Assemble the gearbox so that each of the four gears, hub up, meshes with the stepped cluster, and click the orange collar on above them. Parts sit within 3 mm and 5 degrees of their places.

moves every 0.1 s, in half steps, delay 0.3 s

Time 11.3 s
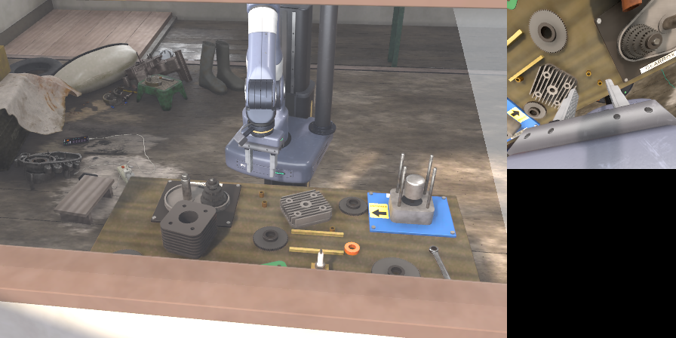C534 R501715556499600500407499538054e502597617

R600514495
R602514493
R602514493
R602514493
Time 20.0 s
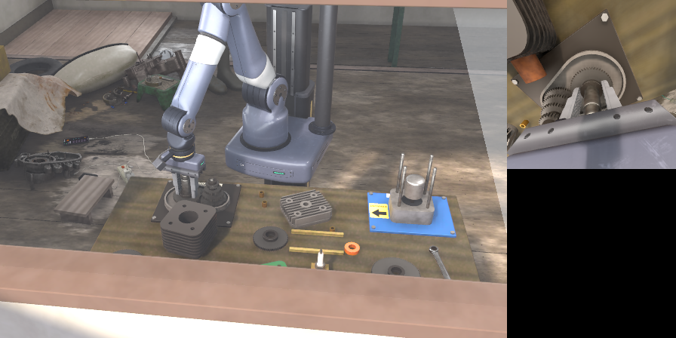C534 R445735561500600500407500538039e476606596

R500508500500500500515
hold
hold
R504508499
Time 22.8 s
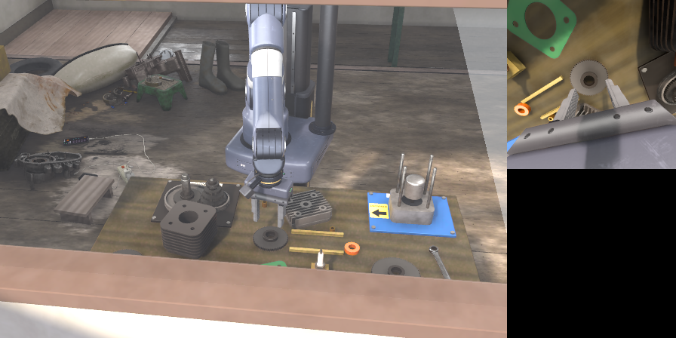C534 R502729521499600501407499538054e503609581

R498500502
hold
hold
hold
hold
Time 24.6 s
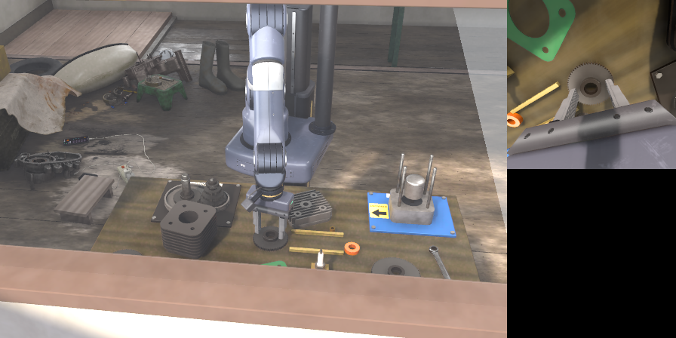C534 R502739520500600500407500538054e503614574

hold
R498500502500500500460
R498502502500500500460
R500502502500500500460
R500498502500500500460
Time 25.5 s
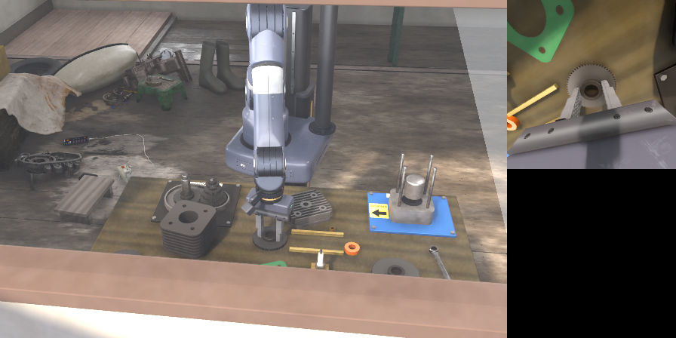C534 R503741521500600500407500538039e503615573

R462408526
R443424540
R427448552
R420468559
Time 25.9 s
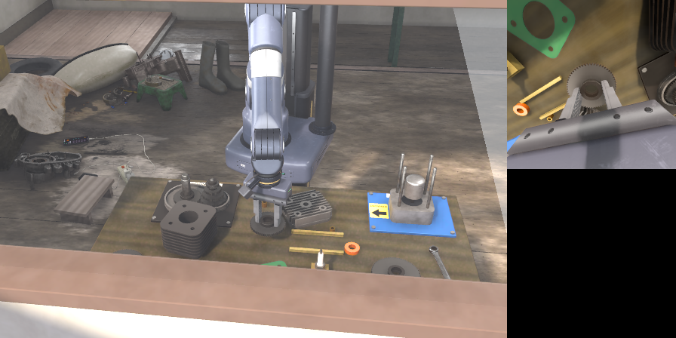C534 R500727522500600500407500538039e502608583

R418480560
R414484560
R414486560
R416488560
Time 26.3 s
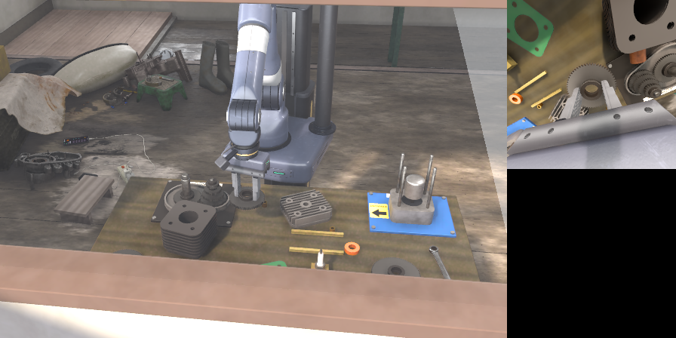C534 R486715532501600500407501538039e497602597

R416488560
R414488560
R416492558
R423500555
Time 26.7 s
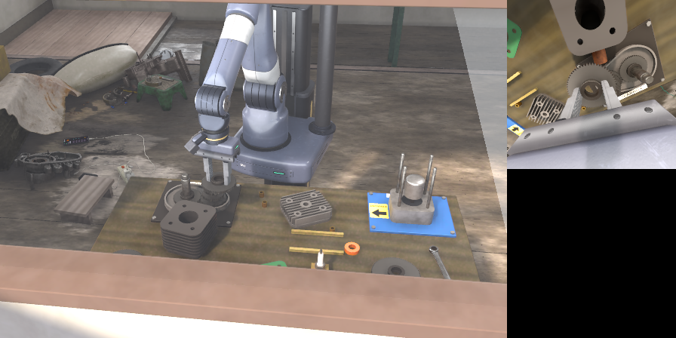C534 R467712545501600500407501538039e493599606

R443512540
R464520523
R482514509
hold
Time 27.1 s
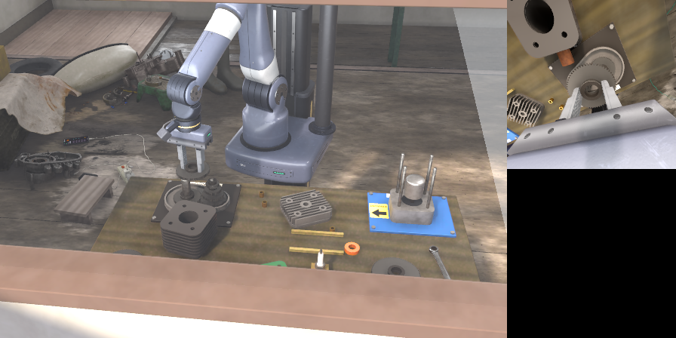C534 R452710556501600500407501538039e490599611

R500498500
hold
hold
hold
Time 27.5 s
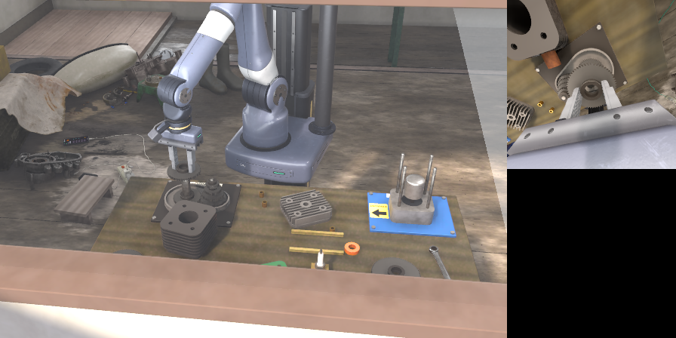C534 R445713561500600500407500538039e487599610

hold
R502498500
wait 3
R500514502
R500532502
R500536502
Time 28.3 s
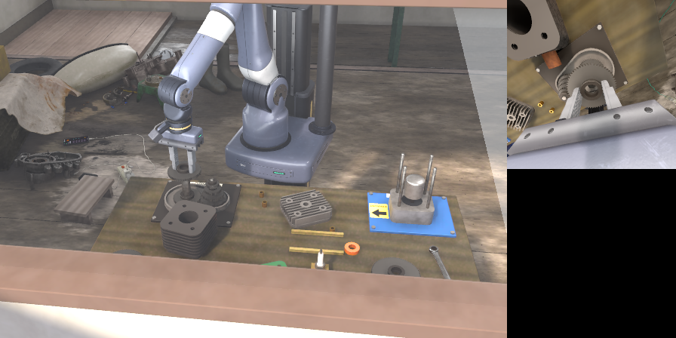C534 R445714561500600500407500538039e487599610

R500534502
R502546502
R500558500
R500550500
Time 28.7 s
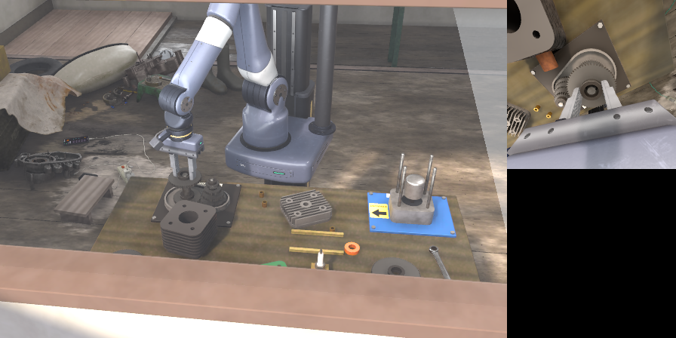C534 R445719561500600500407500538039e484601607

R500532500
R500512500
R500502500
hold
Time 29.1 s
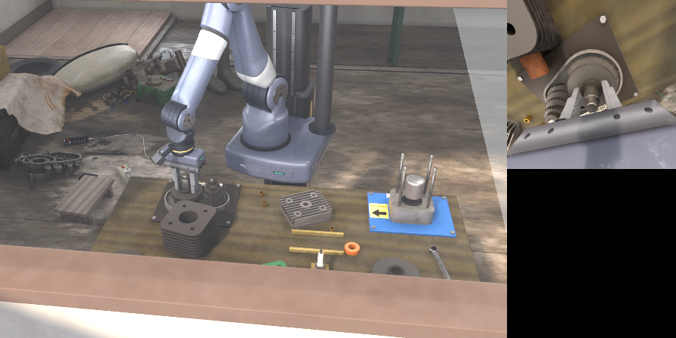C534 R445732561500600500407500538039e479604600

hold
R500504500500500500515
hold
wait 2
R502492500
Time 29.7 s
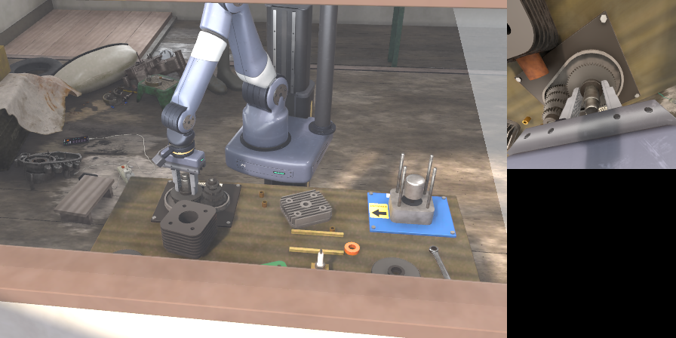C534 R445732561500600500407500538041e478605599

R498472498
R492448485
R481430467
R470434447
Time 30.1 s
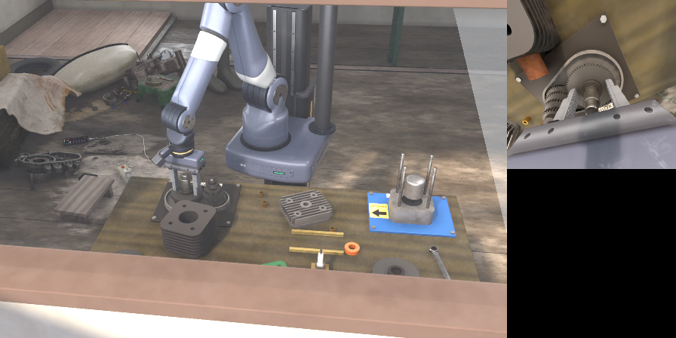C534 R445732561500600500407500538054e478604599

R459454427
R452476416
R449488411
R451492412
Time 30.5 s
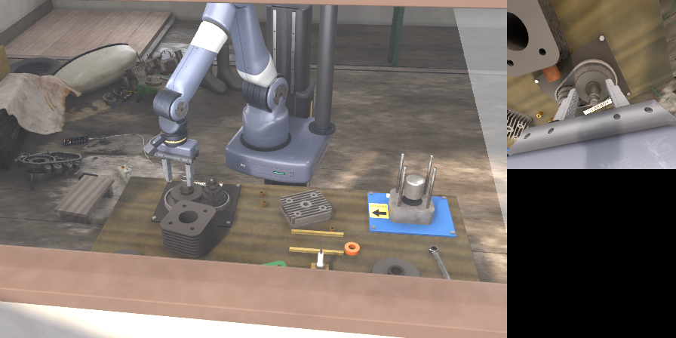C534 R442720555500600500407500538054e481603602

R451494410
R451496412
R449496411
R449498411
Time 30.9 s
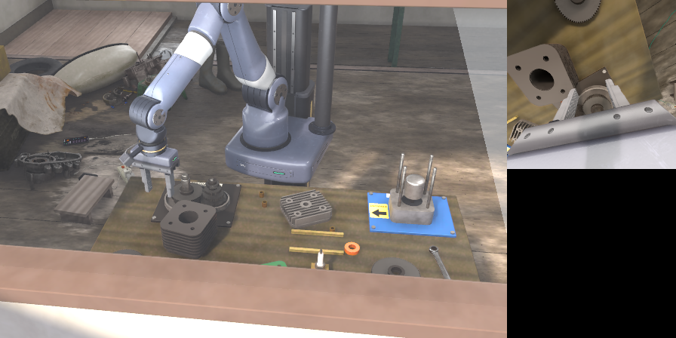C534 R430715535500600500407500538054e474609590

R451506412
R456526418
R462550431
R471564451
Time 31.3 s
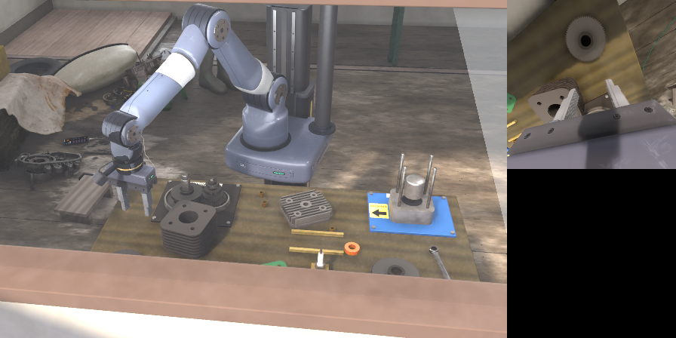C534 R420714517501600501407500538054e466622577

R484568473
R494552489
R498528498
R500508500
